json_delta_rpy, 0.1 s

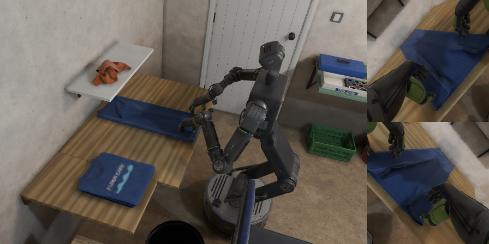R 421 -39 50, 3 0 -100, 93 38 2, 41, tips 15 19 125, 21 75 125, 4 75 126, -12 75 122, -28 77 109. L 409 161 52, 3 -1 -100, -97 22 -4, 39, tips 15 -20 124, 21 -74 125, 4 -74 125, -13 -75 122, -28 -77 109. Base. Camera -28 1498 1327, 25 -72 -65, -92 -39 7

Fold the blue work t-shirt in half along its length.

{"right": {"position": {"x": -0.2, "y": -0.4, "z": -0.3}, "rotation": {"roll": 0.0, "pitch": 0.1, "yaw": -0.9}, "grip": 0.43}, "left": {"position": {"x": -2.1, "y": -0.2, "z": -0.6}, "rotation": {"roll": 0.0, "pitch": -0.1, "yaw": 0.5}}}
